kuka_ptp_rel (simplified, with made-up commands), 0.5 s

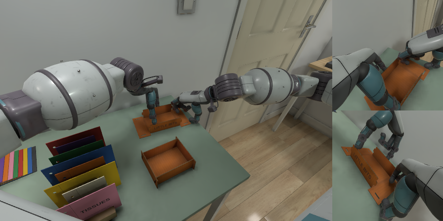R joints 103 48 -77 129 37 -69 58, 665 -39 11, 13 6 -99, 89 42 14, 34, tips 23 21 138, 24 95 139, 9 54 93. L joints 129 52 -98 113 84 -50 36, 703 87 58, -22 -16 -96, -84 54 11, 70, tips 24 7 152, 21 -112 155, 8 -55 88. Torso joints 269. Camera 202 318 526, 67 -38 -64, -47 -88 4

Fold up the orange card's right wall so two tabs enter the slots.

R: PTP_REL {A1 0.89, A2 -0.61, A3 0.75, A4 0.13, A5 1.29, A6 -1.18, A7 -0.13}
R: GRIP(32.7)
L: GRIP(54.4)
